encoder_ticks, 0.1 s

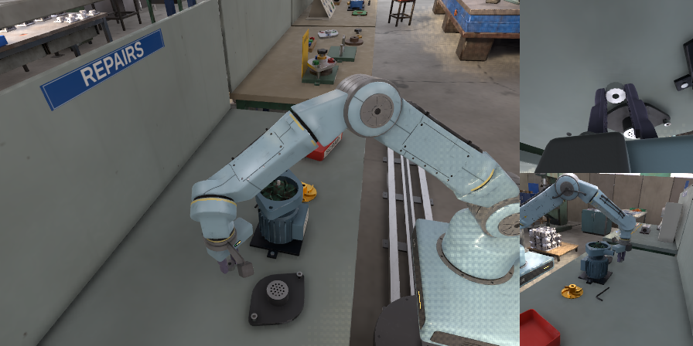R joints -12 48 19 78 -34 66 40, 622 238 50, 0 1 -100, -40 -91 -1, 23. Torso joints 414. Camera 388 629 648, 26 -75 -61, -96 -29 -6
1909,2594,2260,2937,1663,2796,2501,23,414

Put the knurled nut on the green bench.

1908,2615,2257,2947,1666,2759,2574,17,414
